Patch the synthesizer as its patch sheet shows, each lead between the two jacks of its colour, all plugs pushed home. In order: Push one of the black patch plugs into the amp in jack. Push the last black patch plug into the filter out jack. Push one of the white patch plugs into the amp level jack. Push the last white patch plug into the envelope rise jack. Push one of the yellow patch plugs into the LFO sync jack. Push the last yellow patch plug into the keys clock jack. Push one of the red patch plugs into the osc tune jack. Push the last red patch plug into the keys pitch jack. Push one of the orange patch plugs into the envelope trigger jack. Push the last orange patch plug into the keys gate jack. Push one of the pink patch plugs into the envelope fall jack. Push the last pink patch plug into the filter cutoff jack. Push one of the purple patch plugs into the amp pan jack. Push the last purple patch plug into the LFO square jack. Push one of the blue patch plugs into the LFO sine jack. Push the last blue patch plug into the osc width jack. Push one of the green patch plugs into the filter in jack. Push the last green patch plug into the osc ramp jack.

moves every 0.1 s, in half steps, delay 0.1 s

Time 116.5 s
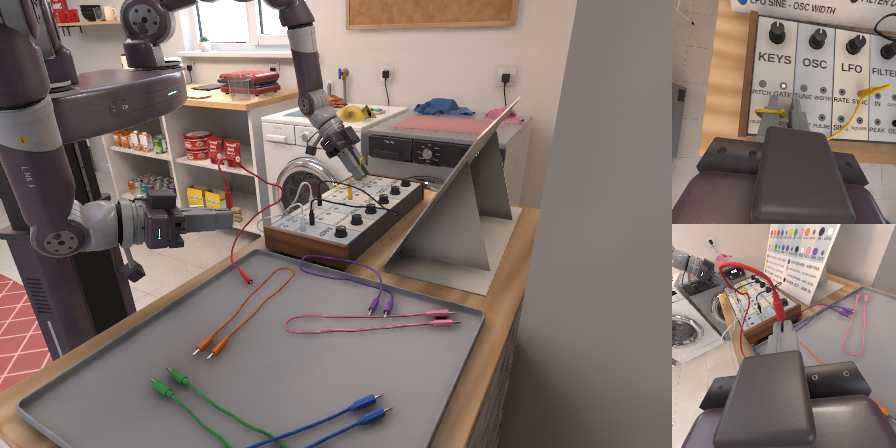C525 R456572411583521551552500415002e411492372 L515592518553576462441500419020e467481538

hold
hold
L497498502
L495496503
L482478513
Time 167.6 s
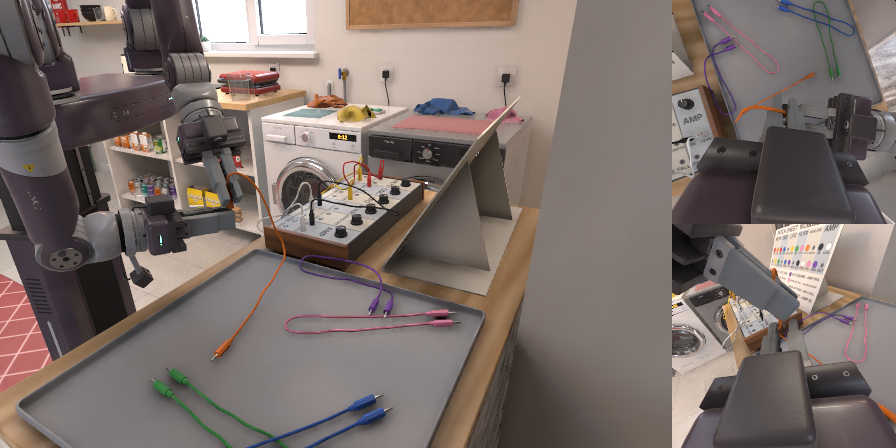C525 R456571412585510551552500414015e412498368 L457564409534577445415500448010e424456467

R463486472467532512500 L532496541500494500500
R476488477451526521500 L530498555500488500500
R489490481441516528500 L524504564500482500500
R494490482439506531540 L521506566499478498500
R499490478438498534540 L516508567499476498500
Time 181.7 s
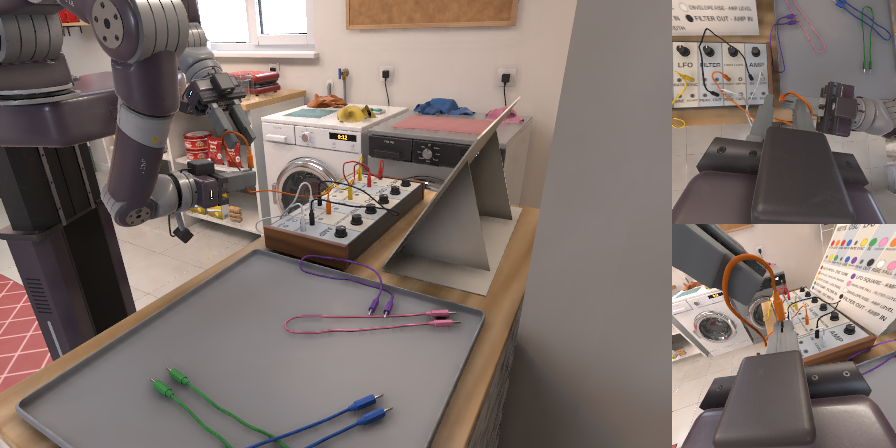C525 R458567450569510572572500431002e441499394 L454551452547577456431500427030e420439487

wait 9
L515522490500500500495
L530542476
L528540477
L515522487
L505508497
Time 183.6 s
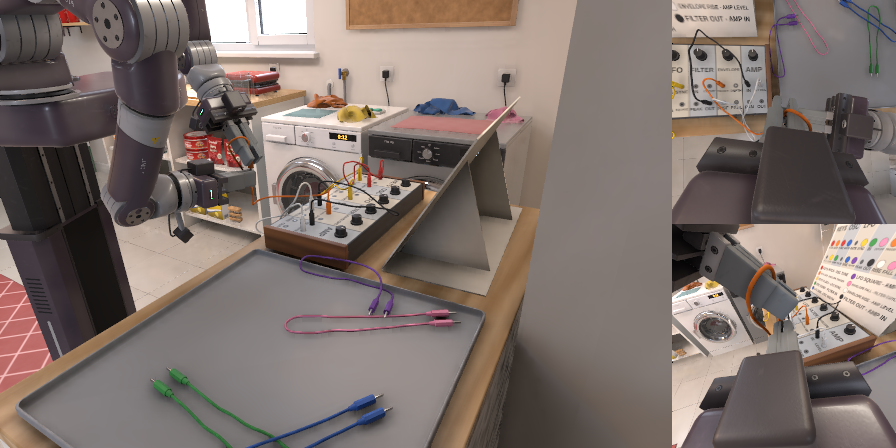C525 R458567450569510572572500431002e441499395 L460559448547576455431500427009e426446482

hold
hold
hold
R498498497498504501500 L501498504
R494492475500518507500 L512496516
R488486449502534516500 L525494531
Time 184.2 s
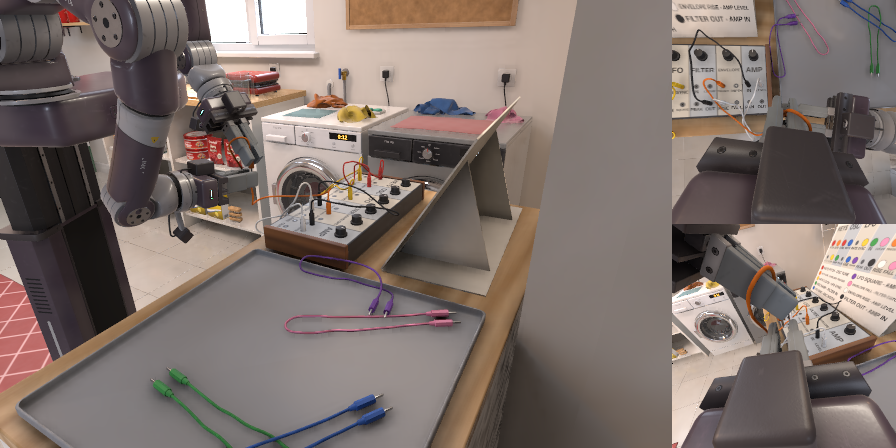C525 R458567450569511572572500431015e440498394 L460559448547576456431500427009e426446482

R495488435503542535500 L537494542500502500500
R508492433506542553500 L545496549
R519496437511540561500 L550496553502502499500
R522498445517540562500 L553498553502502499500
R521500450519544560500 L552498552500504500500
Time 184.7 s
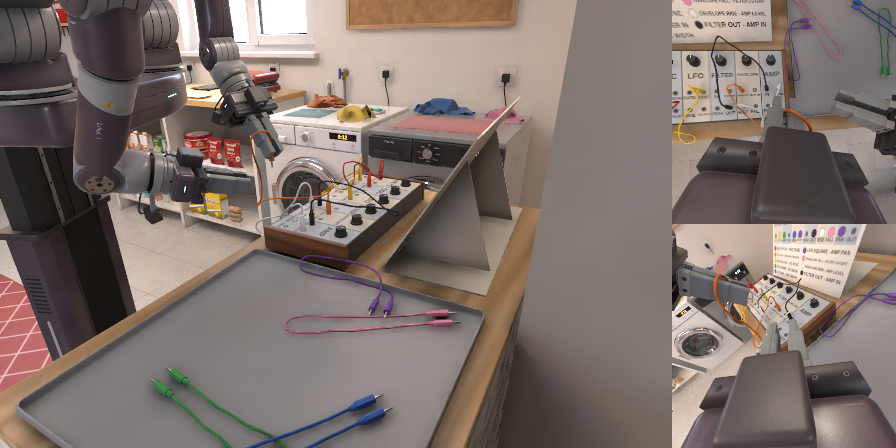C525 R459565434581535547541523412015e435484388 L470558458546577455430500429009e435445491

R519500452522548558500 L549500551
R517500456523552553500 L549498551499502498500
R517500458524556547500 L551498550500504497500
R516500461525560539500 L551498550502504499500
R516500461524564534540 L551500550502504499500
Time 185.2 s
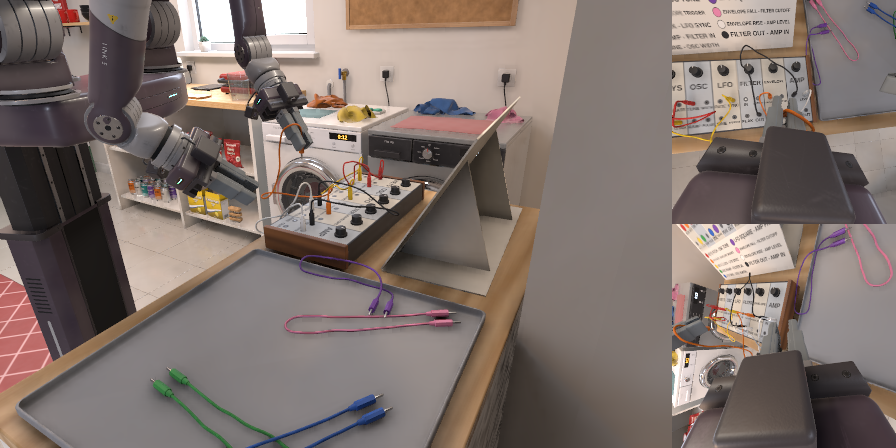C525 R464566422572565524484549414015e437462399 L483558470544576453427500431009e444446503

R516500464527566530540 L549500548500504500500
R517498466527568525540 L549498548500504500500
R516498467527570520529 L548498549502504499500
R517498468527570517500 L549498551500504497500
R517498468528570515500 L548500549
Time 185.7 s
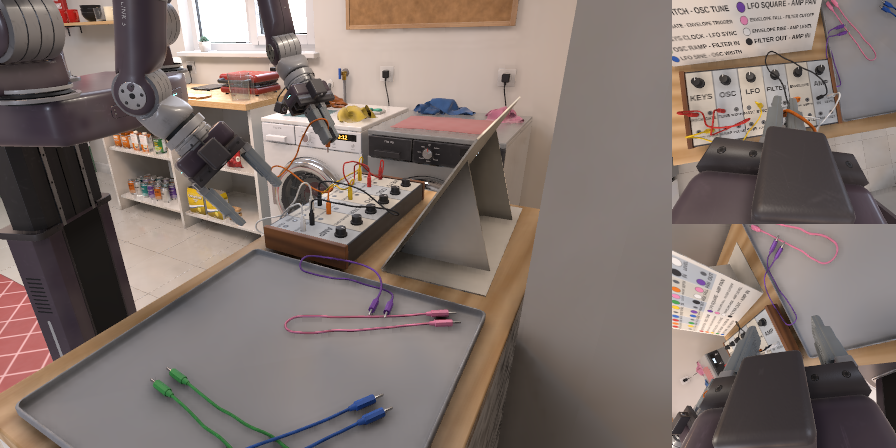C525 R468566413562578504435555448075e437452408 L495559481542576451425499434009e451448515

R517498468528570512500 L549500548500504500500
R517498468529570509500 L551498547500504500500
R516498471529570506500 L551498547502504499500
R516500471529568506500 L549498548500504497500
R515498470531568505500 L549500548499504498500
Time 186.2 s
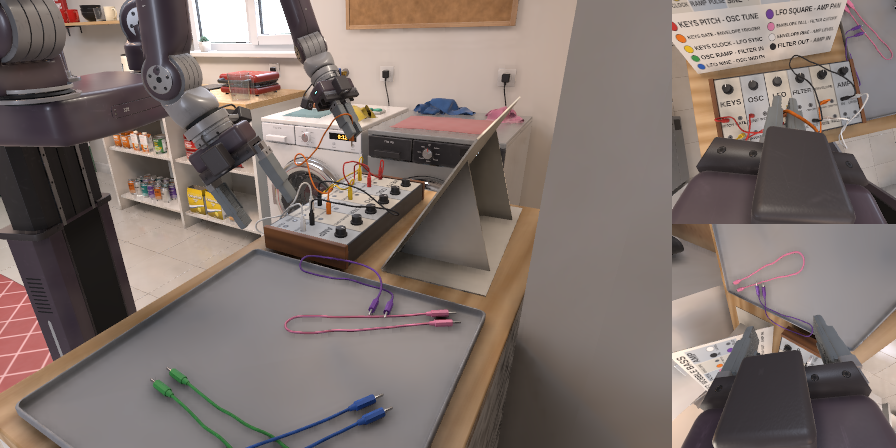C525 R473566404550586489416551519080e436448412 L510559495540576449422500438009e457452524

R517498468530568508500 L548504549500504500500
R517498468530568511500 L547508548
R517500466531568512500 L541520544500502497500
R518498463529568513500 L534534540500504497500
R519498462528570512500 L521550532
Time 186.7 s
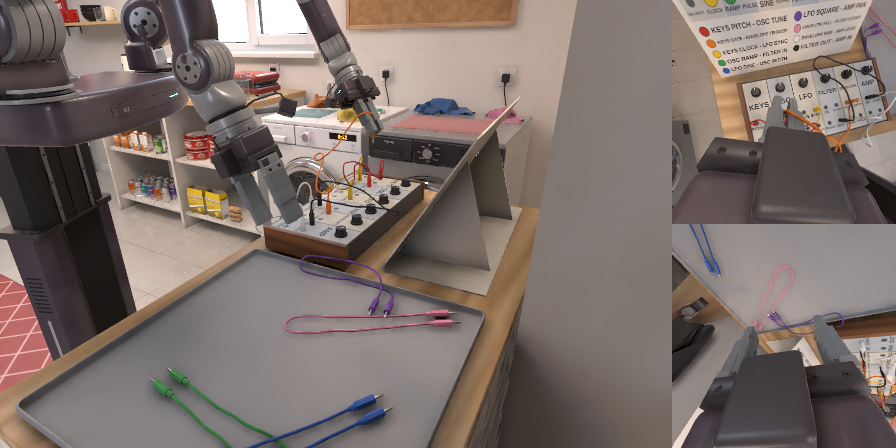C525 R478566396535593488443531576080e436447410 L523562507538576447420500441009e463459533

R520498463527570507500 L509560523500502500500
R519500462525570504500 L498566514500502500500
R519500462524568503500 L491564509
R514500468518554502500 L489550505
R509498479513536501500 L491534501
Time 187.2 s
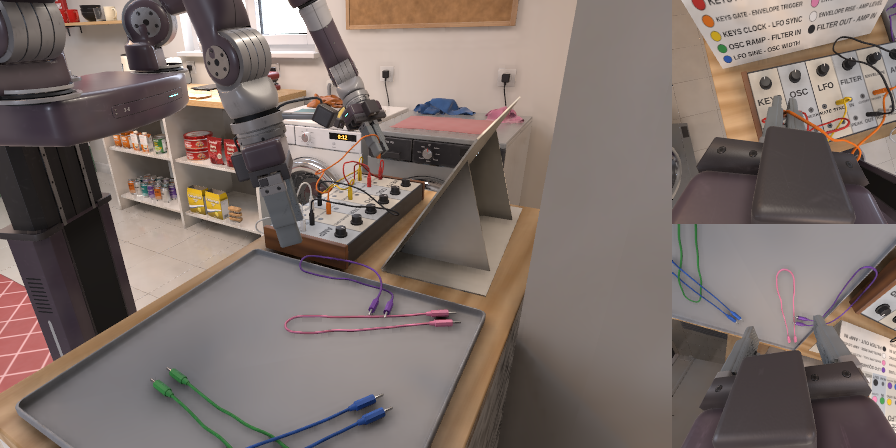C525 R484567387522597494500506600080e437451404 L525577513537576446418499443009e468474538

R503498488507518500500 L494514502
R499498496502506499500 L496504501500502500500
hold
hold
R498498501
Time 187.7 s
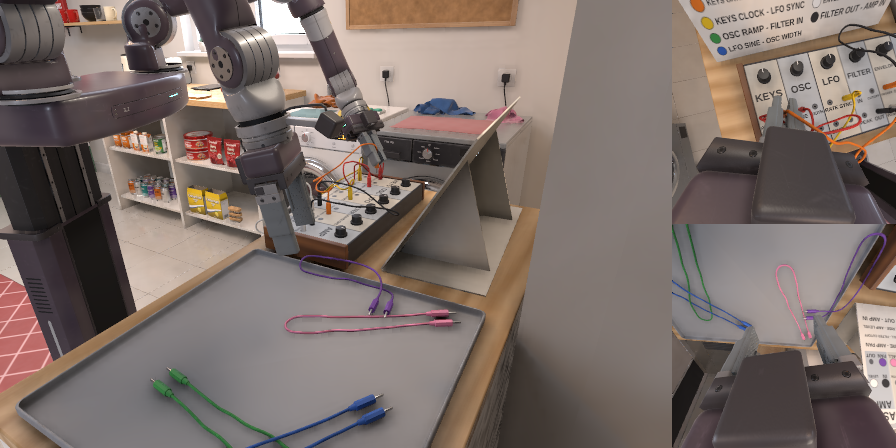C525 R485567384521598497517500599080e438452402 L524582513537576446417500444009e469478538

hold
hold
L496496498
hold
hold
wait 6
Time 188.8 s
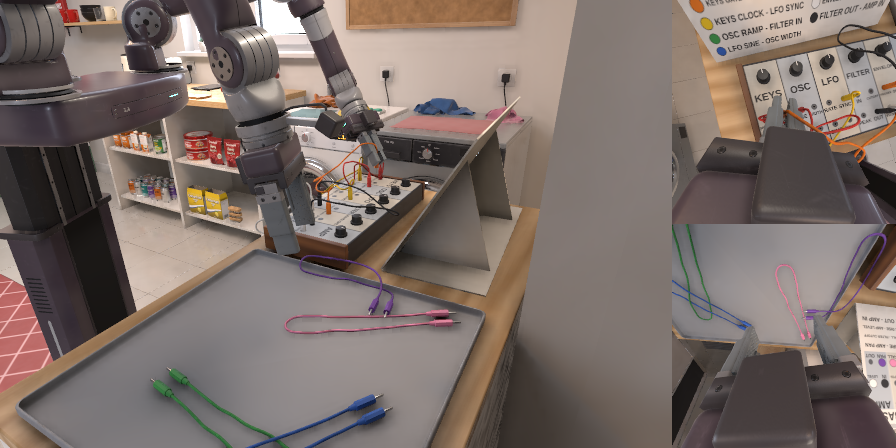C525 R485567384521598496517500599080e438452402 L524582513537576446417500444009e469477538

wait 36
R503528498500498500460 L495514496
R509562496500494503460 L491528491
R513590493501490504460 L494532492
R515600494501490504472 L498524497
R514606495500492503500 L498520501
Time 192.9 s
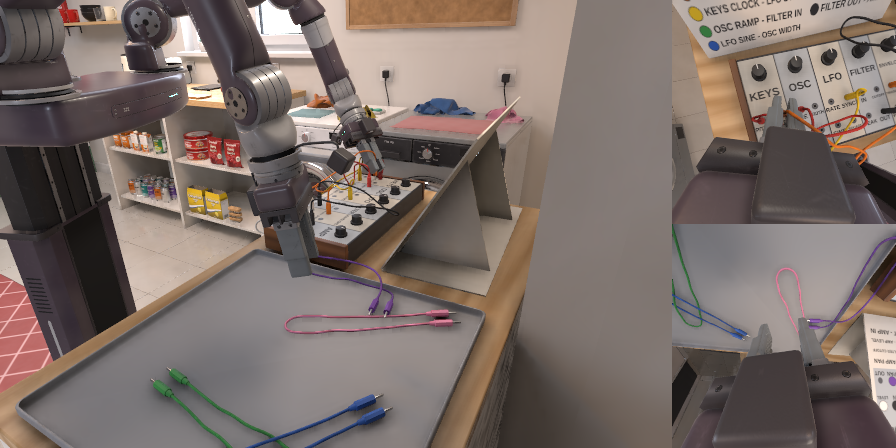C525 R488580383519598498512500599040e443462400 L524587512536576446417500444009e470481538

R512602496500492500500 L496516501
R509582499 L496514501
R506558501
R504538502
R500526500
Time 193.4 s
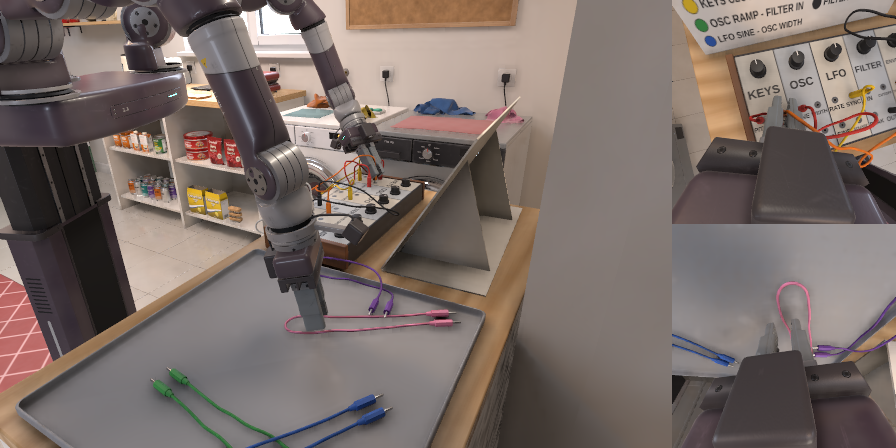C525 R490602382517598499508500600022e449483397 L523590512537576446417500444009e470484538

R497518500
R497510500500500500500
R498504501
hold
hold
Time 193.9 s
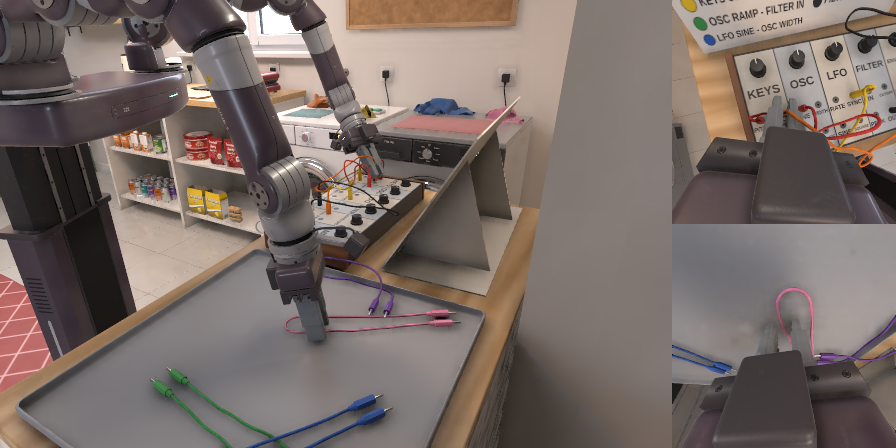C525 R491605382517598499508500600022e450488396 L523590512537576446417500444009e470484538

R497498500500500500478
hold
hold
hold
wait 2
R480482500 L500508500
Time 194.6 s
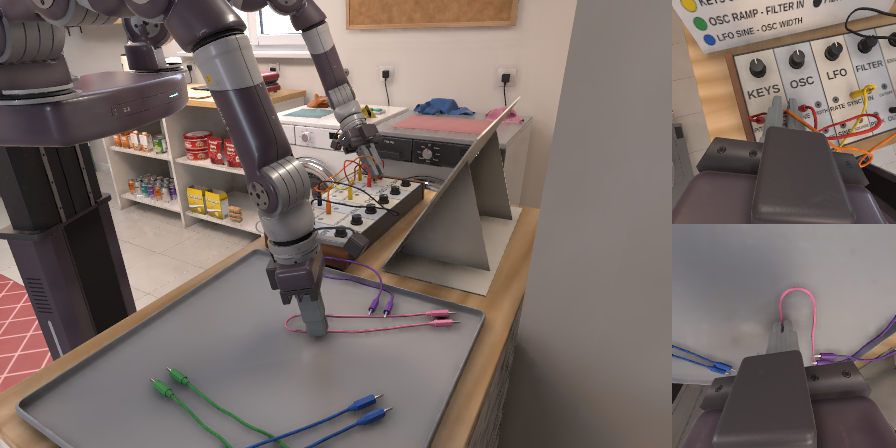C525 R491605382517598499508500600002e450488396 L523590512537576446417500444009e470484538

R456468497 L500516500
R430470496 L498522501
R416484496 L498524501
R409494496 L498518501
R403498495 L498514501
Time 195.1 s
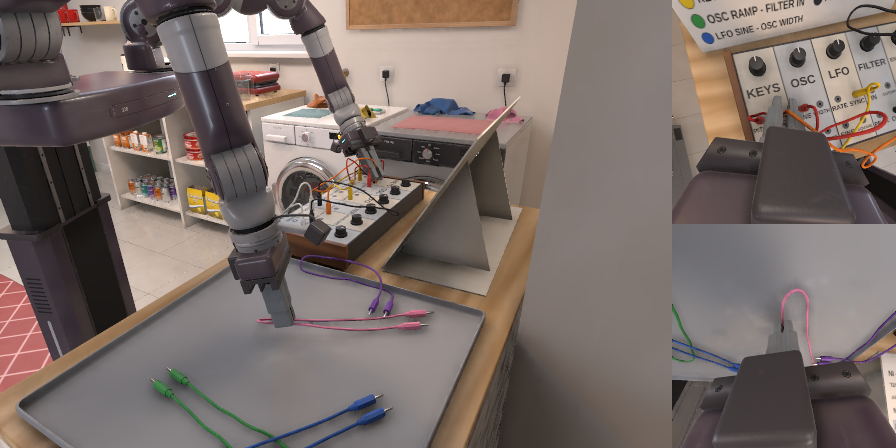C525 R479600381518598499508500600002e445479394 L523592512537575445417500444009e471487538

R403498498 L500506500
R406500499 L499496498
R407504498 L499494498
R409508496
R428514495
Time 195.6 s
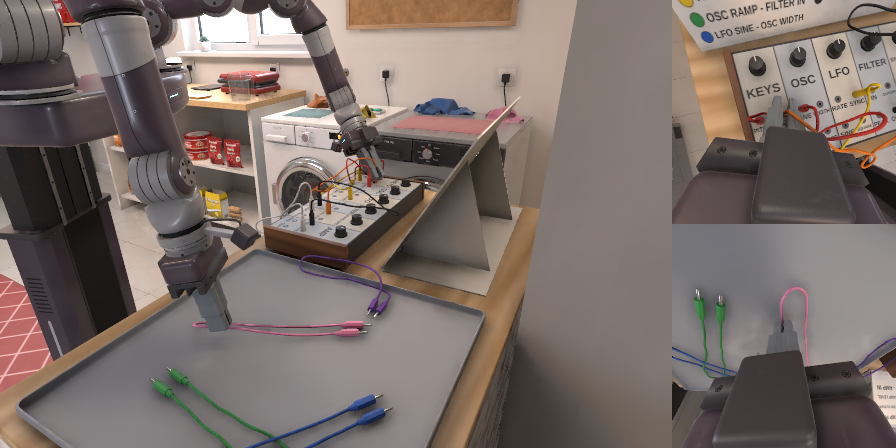C525 R453600379518598499508500600002e425478394 L523592512536576446417499444009e471486538

R453518497
R479514498
R493506500498500501520
hold
hold
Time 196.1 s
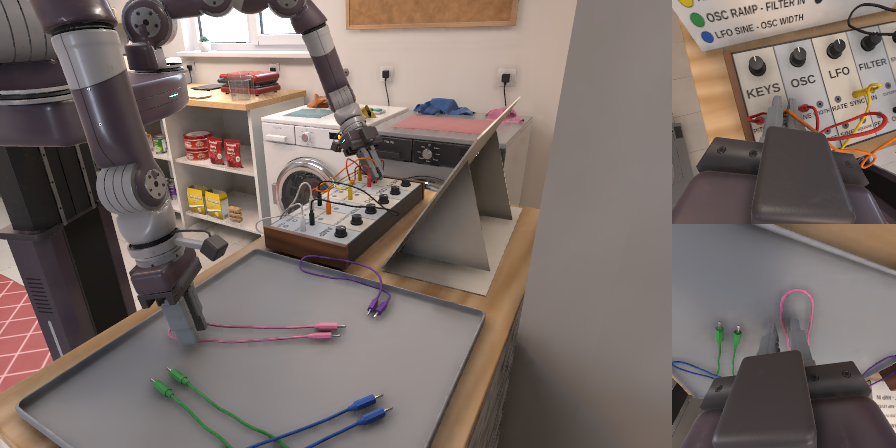C525 R445603379518598498508500600022e417481394 L523592512536576446417500444009e471486538

hold
R497494500
R502468499502500499500
R513438501502500496500
R543422501503498490500
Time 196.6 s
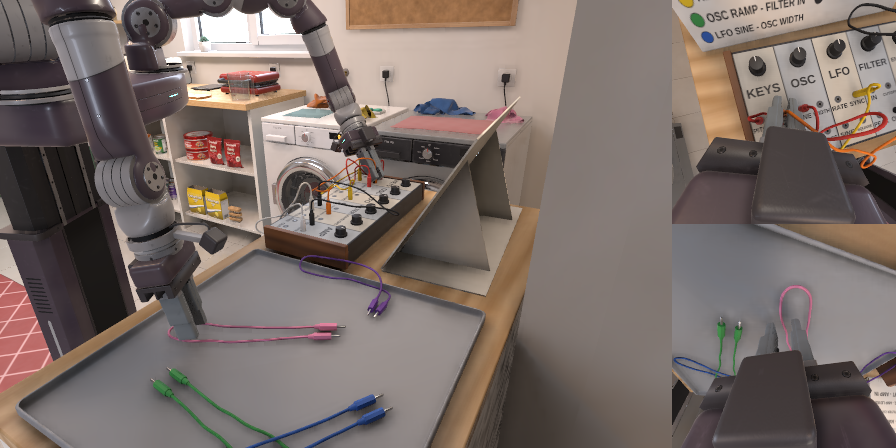C525 R446599379518598499508500600022e417479394 L523592512536576446417500444009e471486538

R573422502507494485540
R593430502508492487540
R600436502509490491540
R601440504505490497519
R600440505501490502500e553470509 Le499500498
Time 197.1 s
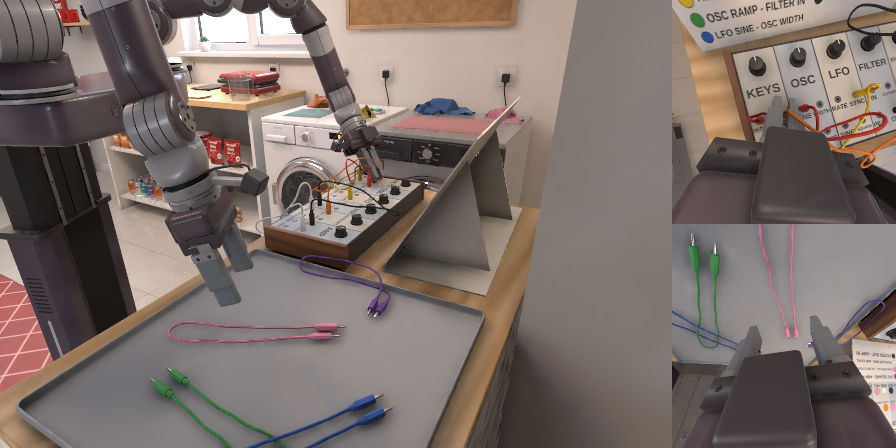C525 R467581380526596505502494600080e424465395 L523592512536576446417500444009e471486538

R600440505496490505500
R593442502492490506500
R573454502491494504500
R549468499492496503500
R524484500
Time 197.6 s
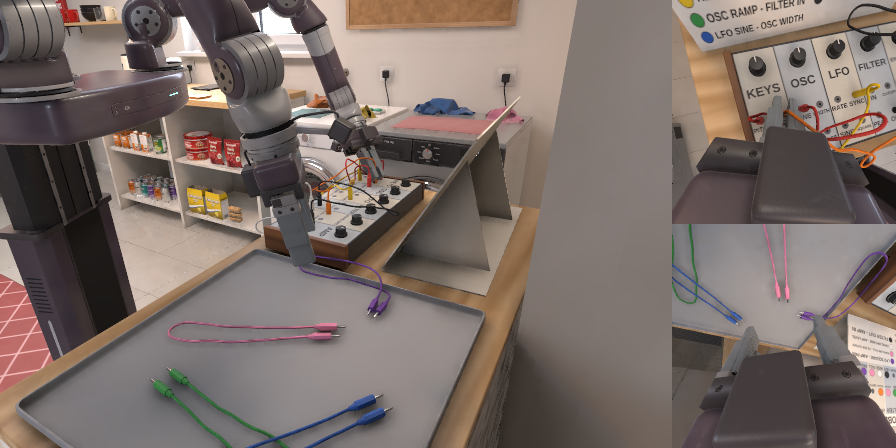C525 R489568381521598502494499600080e436458399 L523592512536576446417499444009e470485538

hold
R497498500
hold
hold
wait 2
R496500498
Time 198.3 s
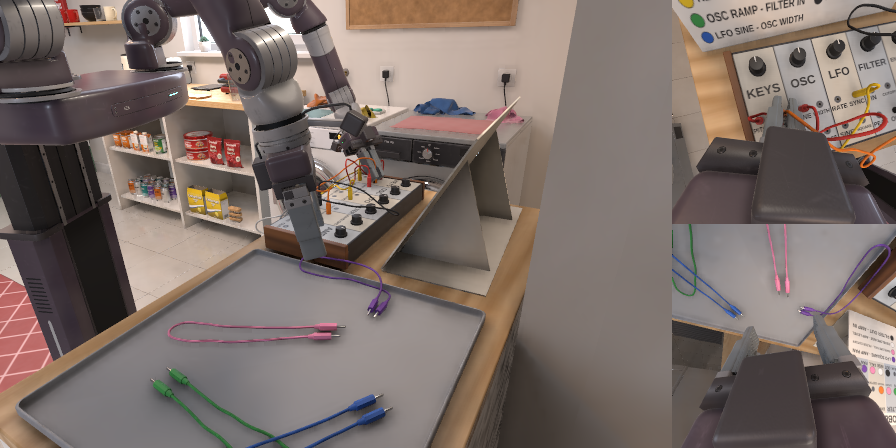C525 R491566381521598501494500600080e437458401 L523592512536576446417500444009e470486538

hold
hold
hold
R501508502500502500460 L498504501
R502518503501502502460 L498512501
R505528504500502503464 L498514501
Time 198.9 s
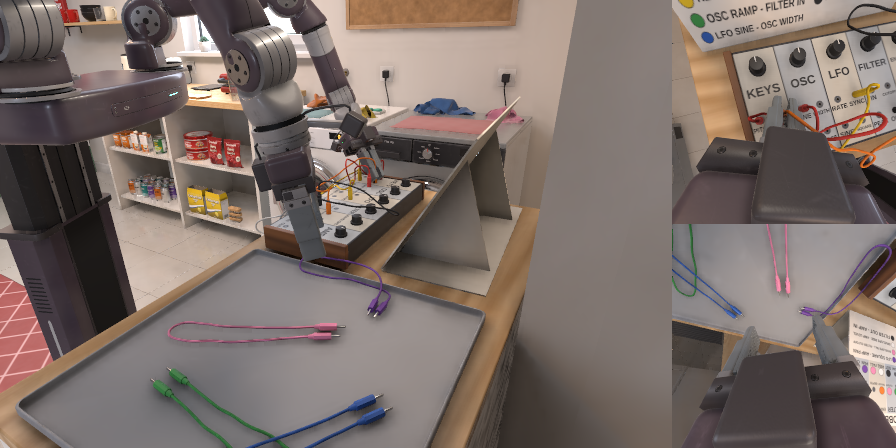C525 R491567381521598501494500600062e437459400 L523592512536576446417500444009e470486538

R508532504500502503500
R512534506500504503500 L500506500
R510532507501504504500 L499502498501498502510
R507532507499504506500 L499500498502498499509
R505532507501504504500
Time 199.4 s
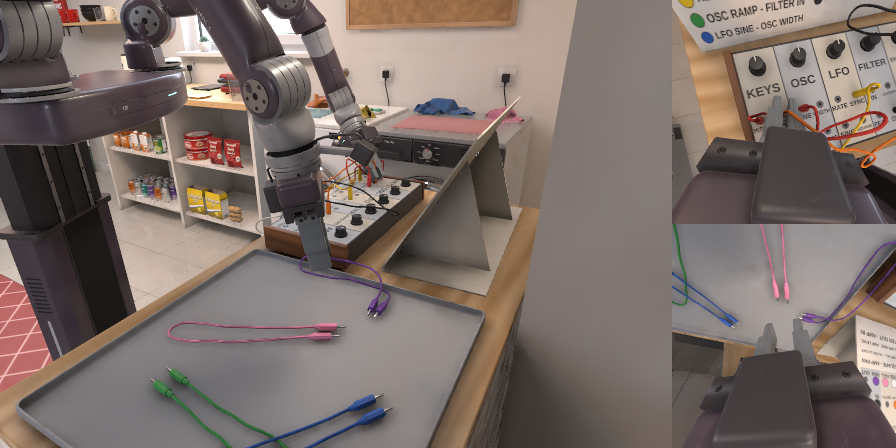C525 R493576382518598501497500600026e442467400 L523592512537576446418499443011e471486538

R505532504500506503500
R505532504500506503500 L492494503
R506532505500504503500 L484478516500498500500
R506532505500504503500 L478458531500490500497
R505532507500504503500 L479448542498468501500
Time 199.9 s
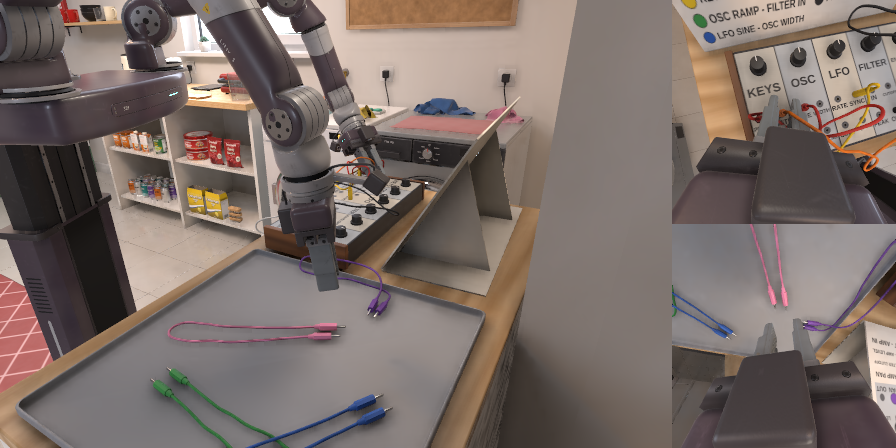C525 R496585383513599500501500600026e446475400 L523590513538576447418500443018e470484539

R505532507500502503500 L483452549498448501500
R505524504 L498476541500456500500
R503516500498502501500 L513500528500474500500
L515508514
R501502502
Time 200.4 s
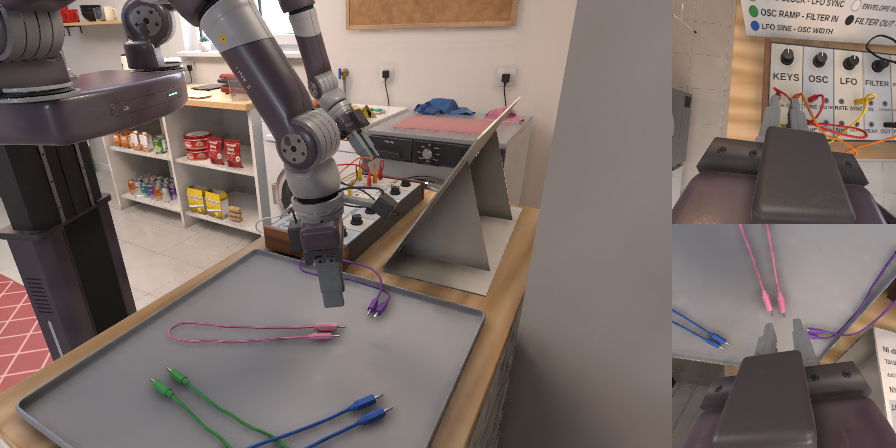C525 R497592384511599500503500600026e448483401 L521583523552575460439500421015e466474541

hold
hold
L497498500
hold
R500502500500500500489 L500502497
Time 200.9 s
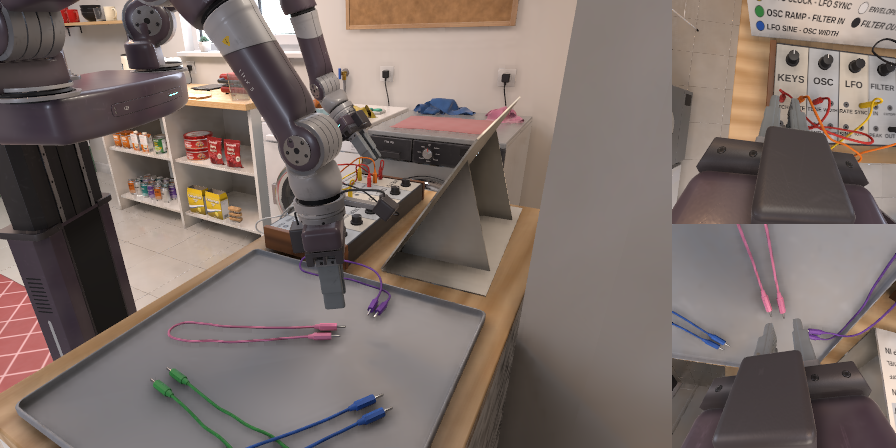C525 R497593384511599499504500600026e448483401 L522583524553575461440500420015e466475541

R507516500 L509514491
R514534500 L518526484
R516542498 L522530482
R516538498 L520528483
R510532500 L515522487
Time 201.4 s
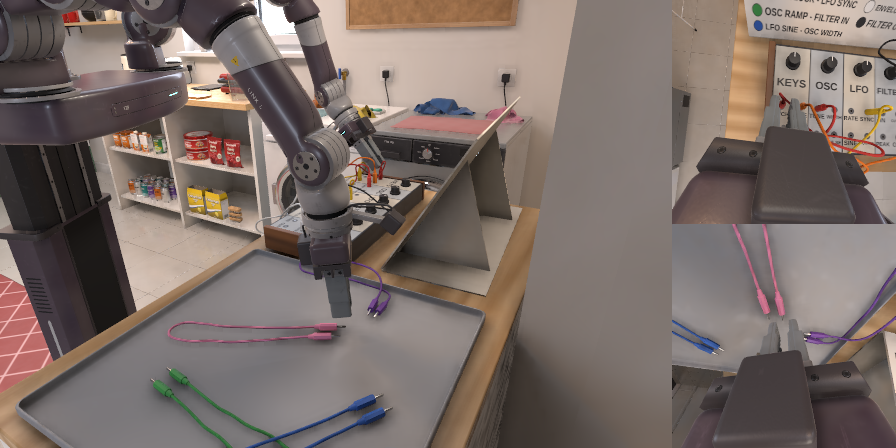C525 R500599384510599499504500600015e450490401 L526588521552576460440500420015e468480539

R504524499 L509514491500500500485
R500516500 L502506496
R498508501
R500502500
hold
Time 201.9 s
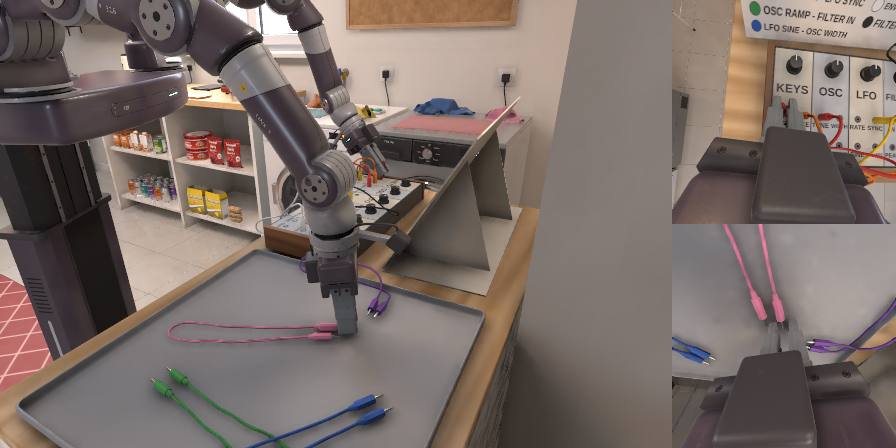C525 R502605384510599499504500600015e451497401 L528591519552576461440500420009e469484538

hold
R497498500502502499485
hold
R497498500500500500500
hold
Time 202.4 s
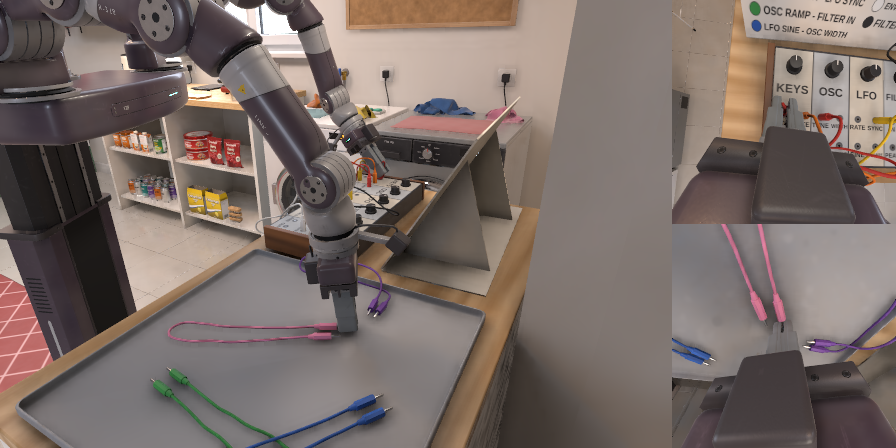C525 R502605384511599500505500600002e450497401 L528591519552576461440500420009e469484537

R498498501
hold
L499502498
L499510498
L497516500
L497518500
